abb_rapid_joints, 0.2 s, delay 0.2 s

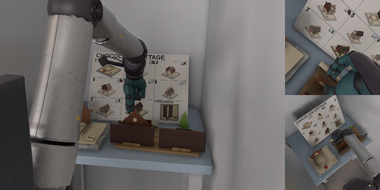R joints 7 24 -1 85 14 43 -24, 613 -24 104, -12 0 -99, 98 17 -12, 20, tips 15 29 125, 24 64 126, 7 65 126, -10 40 66, -22 39 59. Torso joints 559. Base. Camera -307 -244 430, 94 18 -28, 19 -98 2
MoveAbsJ [6.6,23.6,-0.6,85.0,13.5,43.5,-23.9], vmax, fine, tool0;
g_MoveTo 20.2;
Set_thumb [14.8,29.4,124.6];
Set_index [24.2,64.5,125.7];
Set_middle [6.5,64.7,125.5];
Set_ring [-9.5,40.4,65.5];
Set_little [-21.7,39.0,59.3];
Set_torso [559.3];
Set_base [0.0,0.0,0.0];

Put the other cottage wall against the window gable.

MoveAbsJ [3.8,25.0,-5.2,85.6,9.5,40.6,-14.4], vmax, fine, tool0;
g_MoveTo 20.1;
Set_thumb [14.8,29.5,124.6];
Set_index [24.2,64.4,125.7];
Set_middle [6.5,65.0,125.6];
Set_ring [-9.5,40.4,65.7];
Set_little [-21.6,39.0,59.3];
